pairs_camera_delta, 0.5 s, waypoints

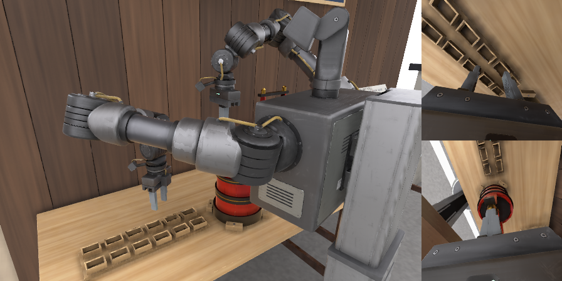R 43 -54 885, -1 94 34, -54 -29 79, 0. L -180 215 914, 0 94 35, 37 -32 87, 50. Base. Camera 631, 0 -94 -35

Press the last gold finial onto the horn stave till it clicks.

R: position x=+30 y=-32 z=-1 rotation rx=+0.3 ry=+0.5 rz=-0.8 grip=+40 | L: position x=-2 y=+0 z=+2 rotation rx=-0.1 ry=+0.0 rz=-0.1 | base forward=+0 left=+0 turn_left=+0.0
